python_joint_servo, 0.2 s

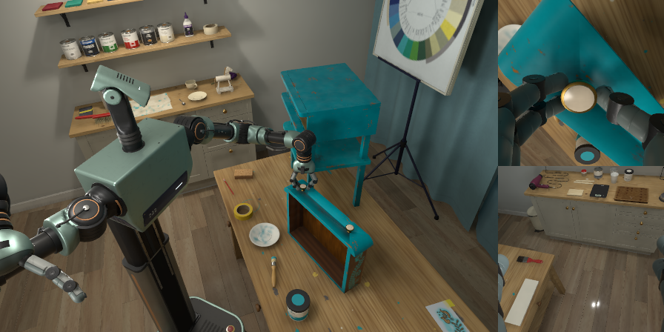R joints 63 101 120 -98 101 -46, 365 -516 861, 77 -39 -50, -47 -88 -4, 126, tips 0 -75 146, 12 74 147, -12 74 147. L joints 6 57 104 60 -103 -156, 430 468 330, 0 -1 -100, 98 21 0, 23, tips 0 20 145, 12 -19 146, -12 -20 146. Torso joints 928. Camera 809 -561 1324, -41 67 -62, 88 47 -9
right.servo_j([1.108, 1.758, 2.087, -1.710, 1.763, -0.808])
right.gripper.move(0.126)
right.move_thumb(0.000, -0.075, 0.146)
right.move_index(0.012, 0.074, 0.147)
right.move_middle(-0.012, 0.074, 0.147)
left.servo_j([0.106, 0.999, 1.807, 1.042, -1.799, -2.726])
left.gripper.move(0.023)
left.move_thumb(0.000, 0.020, 0.145)
left.move_index(0.012, -0.019, 0.146)
left.move_middle(-0.012, -0.020, 0.146)
torso.move(0.928)

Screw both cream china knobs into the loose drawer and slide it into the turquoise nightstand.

right.servo_j([1.117, 1.748, 2.087, -1.714, 1.774, -0.810])
left.servo_j([0.096, 1.011, 1.817, 1.050, -1.789, -2.916])
left.gripper.move(0.008)
left.move_thumb(0.000, 0.011, 0.142)
left.move_index(0.012, -0.014, 0.144)
left.move_middle(-0.012, -0.015, 0.145)
